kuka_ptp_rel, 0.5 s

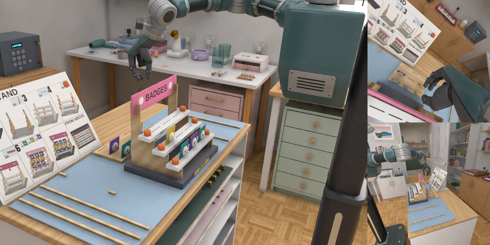R joints 101 28 -101 96 75 -75 72, 574 -11 290, -22 0 -98, 98 -2 -22, 16, tips 15 31 124, 24 62 126, 7 62 125, -10 40 66, -21 39 60. Torso joints 808. Base. Camera -57 938 624, 41 -82 -40, -89 -46 4

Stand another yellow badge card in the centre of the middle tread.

PTP_REL {A1 -10.64, A2 -5.02, A3 -1.34, A4 -23.83, A5 6.15, A6 5.91, A7 -19.56}
GRIP(15.9)
SET_torso({t1 3.4})
